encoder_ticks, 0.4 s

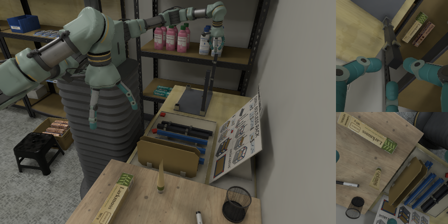R joints 140 82 -106 118 -134 156 63, 307 -439 418, 0 0 -100, 0 100 0, 142, tips 0 -82 147, 71 41 147, -71 41 147. L joints 103 53 -90 65 -140 123 120, 574 496 349, 8 16 -98, -88 47 1, 33, tips 0 26 146, 21 -12 146, -21 -12 146. Torso joints 496. Base. Camera 616 -913 781, -20 80 -57, 97 26 3
3636,2984,842,3391,523,3820,2769,142,0,-82,147,71,41,147,-71,41,147,3214,2649,1023,2789,452,3452,3409,33,0,26,146,21,-12,146,-21,-12,146,496,0,0,2048

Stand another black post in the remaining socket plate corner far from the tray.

3635,2983,842,3389,523,3818,2769,142,0,-82,147,71,41,147,-71,41,147,3185,2752,1027,3062,560,3367,3098,38,0,27,147,24,-14,147,-24,-13,147,496,0,0,2048
